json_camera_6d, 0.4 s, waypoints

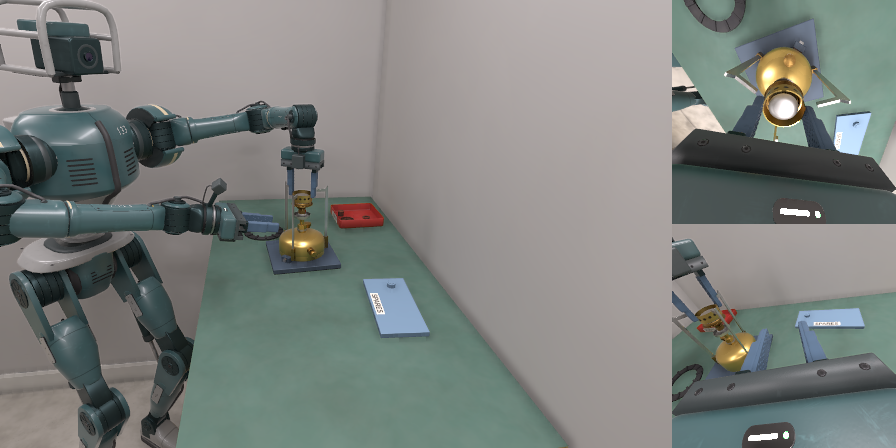R -152 -1 999, 88 7 46, 41 36 -84, 40. L -95 -91 1215, -4 92 38, 96 13 -23, 54. Base. Camera 590, 4 -92 -38
{"right": {"position": [-0.152, -0.001, 0.999], "rotation": [0.224, -0.929, -0.295, 0.410, 0.365, -0.836], "gripper": 0.040}, "left": {"position": [-0.095, -0.091, 1.215], "rotation": [0.261, -0.358, 0.897, 0.964, 0.135, -0.227], "gripper": 0.054}, "base": [0.000, 0.000, 0.000]}

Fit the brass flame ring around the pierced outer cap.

{"right": {"position": [-0.153, -0.001, 0.999], "rotation": [0.227, -0.928, -0.294, 0.411, 0.365, -0.835], "gripper": 0.040}, "left": {"position": [-0.095, -0.087, 1.216], "rotation": [0.268, -0.357, 0.895, 0.963, 0.136, -0.234], "gripper": 0.044}, "base": [0.000, 0.000, 0.000]}
